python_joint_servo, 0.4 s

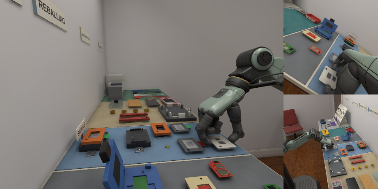R joints 15 -12 130 10 -83 -5, 460 -38 8, -3 11 -99, 99 -10 -4, 34, tips 21 20 134, 21 92 135, 8 53 89, -13 48 80. Torso joints 659. Base. Camera 764 299 234, -21 -96 -20, -98 22 -2
arm.servo_j([0.259, -0.216, 2.264, 0.175, -1.454, -0.087])
arm.gripper.move(0.034)
arm.move_thumb(0.021, 0.020, 0.134)
arm.move_index(0.021, 0.092, 0.135)
arm.move_middle(0.008, 0.053, 0.089)
arm.move_ring(-0.013, 0.048, 0.080)
torso.move(0.659)
base.move(0.000, 0.000, 0.000)

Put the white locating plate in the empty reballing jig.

arm.gripper.move(0.026)
arm.move_thumb(0.021, 0.023, 0.130)
arm.move_index(0.022, 0.089, 0.131)
arm.move_middle(0.007, 0.052, 0.089)
